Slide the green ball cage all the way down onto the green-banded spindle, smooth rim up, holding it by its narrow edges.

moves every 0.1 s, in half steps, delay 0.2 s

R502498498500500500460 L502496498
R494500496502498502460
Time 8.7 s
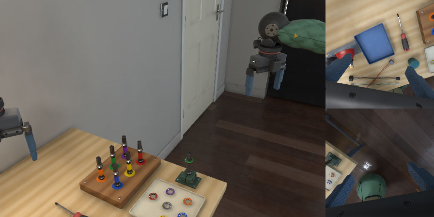C529 R585606465500600500592500539110e693570401 L409605372500600500592500539110e391567248

R480504490504494504460
R458510480506490504500
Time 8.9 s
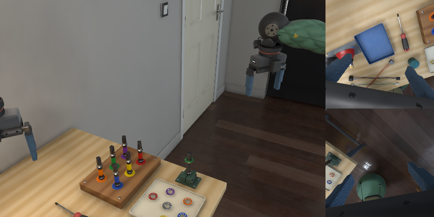C529 R585606465500600500592500539110e693570401 L409605372500600500592500539110e391567248

R434516469508488504460
R414524461510486506476e448506525 L502498500
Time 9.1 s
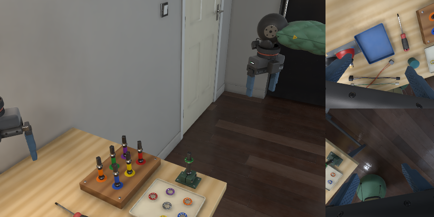C529 R582607464498600502591501542076e693570402 L409605372500600500592500539110e391567248

R406526459510484508500e444506525
R404528459510484508500e438510527
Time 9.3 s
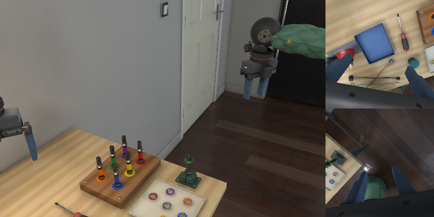C529 R574609460497600505589500546045e690571403 L409605372500600500592500539110e391567247

R404530457510484508500e434512527
R404532457510484508500e430512527
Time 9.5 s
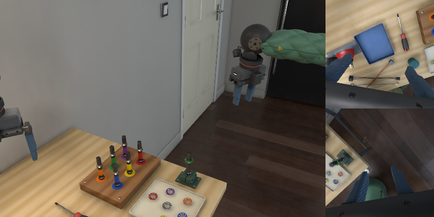C529 R563613456494599508586501551046e686571405 L409605372500600500592500539110e391567248

R406534457510484508500e432514525
R410538459510486508500e428520525
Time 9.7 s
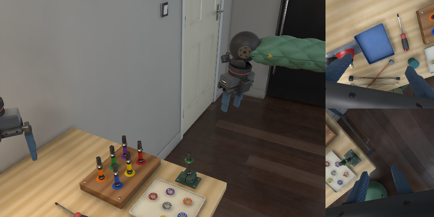C529 R552616452491599512583501556046e680571407 L409605372500600500592500539110e391567248

R412546459508486506500e428520523
R420550465508488506500
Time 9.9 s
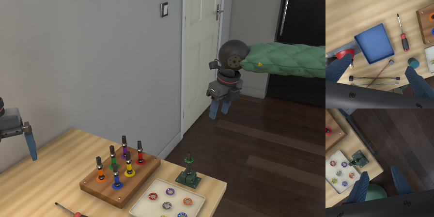C529 R542620448488598515580500561046e674572410 L409605372500600500592500539110e391567248

R428554469508488506500
R448550475504492504500
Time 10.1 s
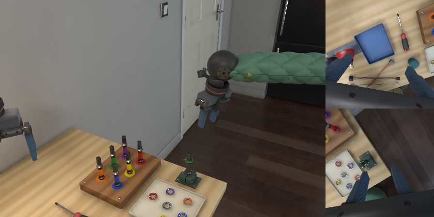C529 R532626444486598517576500565046e667573412 L409605372500600500592500539110e391567248

R468538482502496504500
R486518490
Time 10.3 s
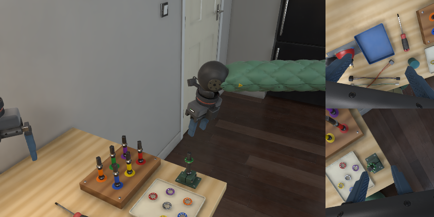C529 R525632441484597519574499568046e661576414 L409605372500600500592500539110e391567248

R498506496
hold
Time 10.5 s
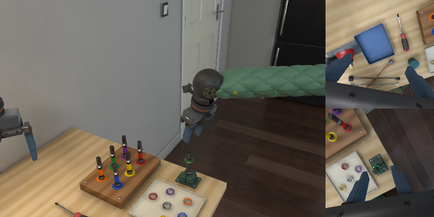C529 R522635439483597519573500568046e658578415 L409605372500600500592500539110e391567248

R502496498
hold
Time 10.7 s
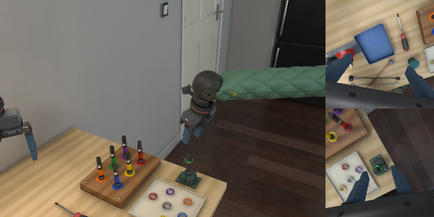C529 R522636439482597519573500568046e658578415 L409605372500600500592500539110e391567248

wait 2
R506494498
hold
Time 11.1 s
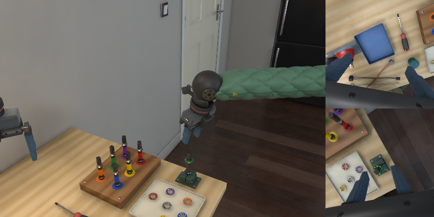C529 R521636439482597519573500568046e658578415 L409605372500600500592500539110e391567248

hold
hold
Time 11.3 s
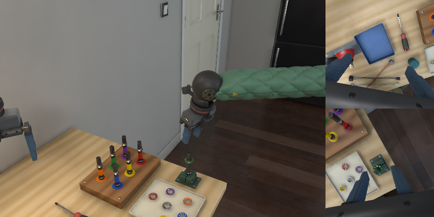C529 R522636439482597519573500568046e658578415 L409605372500600500592500539110e391567248

R500514494
R498534488
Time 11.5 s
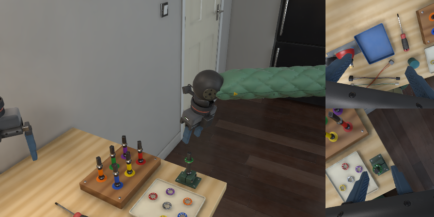C529 R522635439482597519573500568046e658578415 L409605372500600500592500539110e391567248

R496562484
R494580486
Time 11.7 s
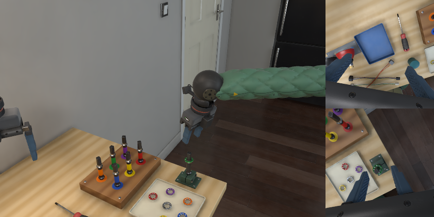C529 R522636439482596519573500568046e658579415 L409605372500600500592500539110e391567248

R496580490e476542508 L504496498
R500560494500500500500e480530506
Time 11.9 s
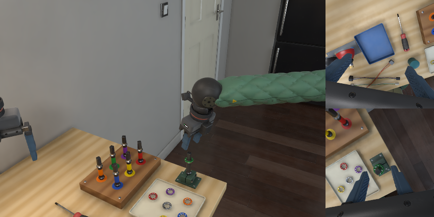C529 R521643437482597519573500568046e657582415 L409605372500600500592500539110e391567248

R504536496e484524504
R504520498e490516502
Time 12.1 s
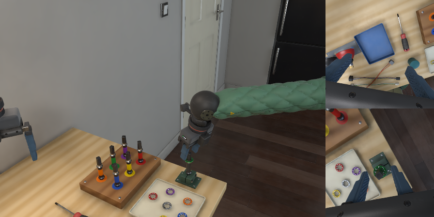C529 R520652436482597519573500568046e656586416 L409605372500600500592500539110e391567248

Re486512502
R502498500
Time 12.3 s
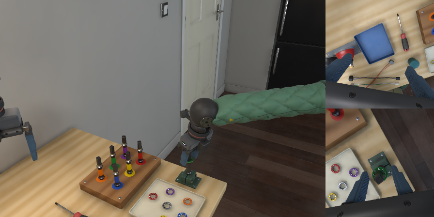C529 R520657436483597519573500568046e656588416 L409605372500600500592500539110e391567248

hold
R504500498
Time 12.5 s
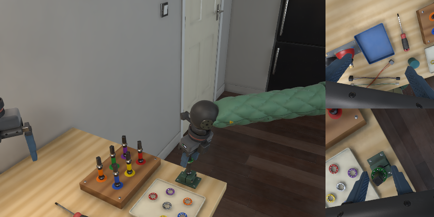C529 R520658436482597519573500568046e656588416 L409605372500600500592500539110e391568248

hold
hold
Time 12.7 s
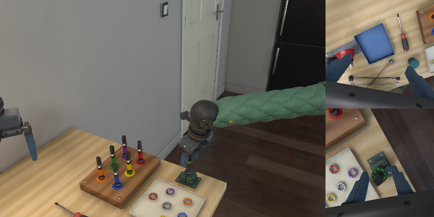C529 R520658436482597519573500568046e656588416 L409605372500600500592500539110e391567248

R500496498
R500496498500500500475
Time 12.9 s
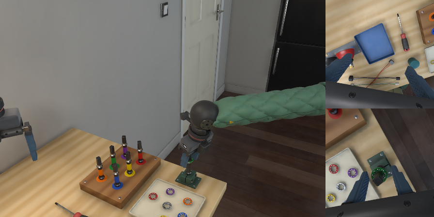C529 R520658436482597519573500568046e656588416 L409605372500600500592500539110e391567248

hold
hold
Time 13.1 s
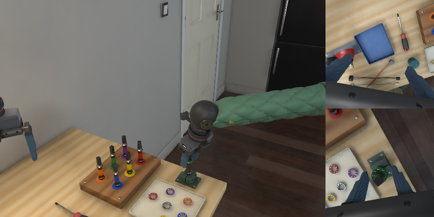C529 R520658436482597519573500568046e656588416 L409605372500600500592500539110e391567248

hold
hold
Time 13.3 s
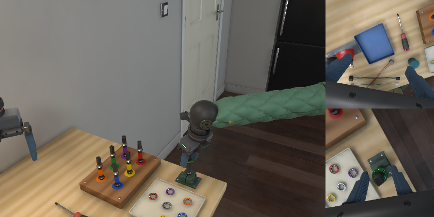C529 R520658436482597519573500568034e655588416 L409605372500600500592500539110e391567248

R502498498
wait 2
R502488498
R502474498
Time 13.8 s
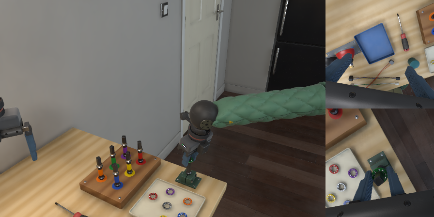C529 R520658436483597519573500568029e655588416 L409605372500600500592500539110e391567248

R502458498
R504448498
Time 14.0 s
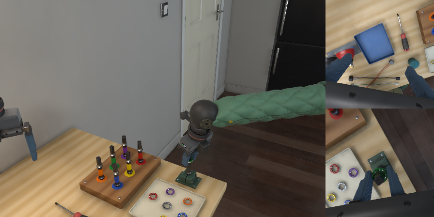C529 R520657436482597519573500568029e655588416 L409605372500600500592500539110e391567248

R502440498
R498442500
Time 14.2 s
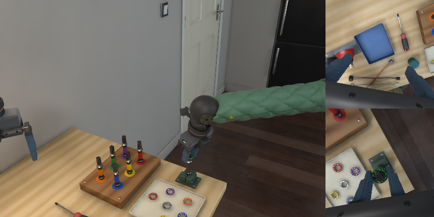C529 R520652436483597519573500568029e656586416 L409605372500600500592500539110e391567248

R472446504
R442452509
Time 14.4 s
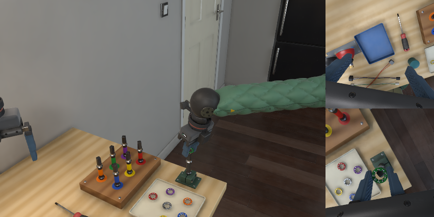C529 R520646436482597519573500568029e656584416 L409605372500600500592500539110e391567248

R414470513e402488507
R396486515e384494505
